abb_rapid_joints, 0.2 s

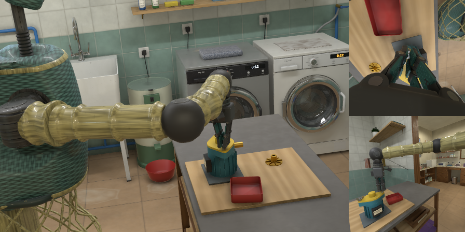R joints 94 22 83 103 93 84 -168, 683 84 176, 0 1 -100, -93 38 0, 8. Torso joints 735. Camera 630 -1586 934, -7 93 -36, 100 4 -9
MoveAbsJ [94.4,21.9,83.1,102.5,92.9,83.6,-167.6], vmax, fine, tool0;
g_MoveTo 7.6;
Set_torso [735.0];

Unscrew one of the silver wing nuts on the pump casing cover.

MoveAbsJ [95.0,21.8,83.0,102.5,93.4,83.7,-159.2], vmax, fine, tool0;
g_MoveTo 32.0;
